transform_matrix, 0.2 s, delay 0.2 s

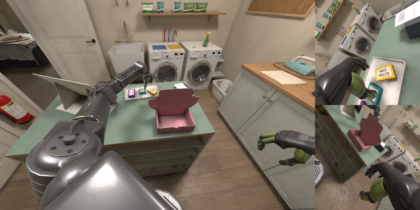R 466 -195 1017, -1 -1 -100, 38 93 -2, 49, tips 15 15 125, 24 79 125, 6 79 125, -10 40 66, -22 39 59. L 627 556 939, -1 18 -98, -98 -21 -3, 71, tips 15 -3 125, 23 -90 126, 6 -90 125, -10 -40 66, -22 -39 60. Base. Head 37 44. Camera 89 51 1417, 57 43 -70, 60 -80 0
right matrix: -0.926 0.377 -0.008 0.466 0.377 0.926 -0.014 -0.195 0.002 -0.016 -1.000 1.017; gripper: 0.049; thumb: 0.015 0.015 0.125; index: 0.024 0.079 0.125; middle: 0.006 0.079 0.125; ring: -0.010 0.040 0.066; little: -0.022 0.039 0.059
left matrix: 0.213 -0.977 -0.006 0.627 -0.961 -0.210 0.180 0.556 -0.177 -0.033 -0.984 0.939; gripper: 0.071; thumb: 0.015 -0.003 0.125; index: 0.023 -0.090 0.126; middle: 0.006 -0.090 0.125; ring: -0.010 -0.040 0.066; little: -0.022 -0.039 0.060
base: 0.000 0.000 0.000
head: 0.649 0.768

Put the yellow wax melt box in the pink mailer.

right gripper: 0.050; index: 0.024 0.078 0.125; little: -0.021 0.039 0.059
left matrix: -0.031 -0.999 0.027 0.641 -0.970 0.037 0.239 0.538 -0.240 -0.019 -0.971 0.940; gripper: 0.072; index: 0.023 -0.091 0.126; little: -0.021 -0.039 0.060
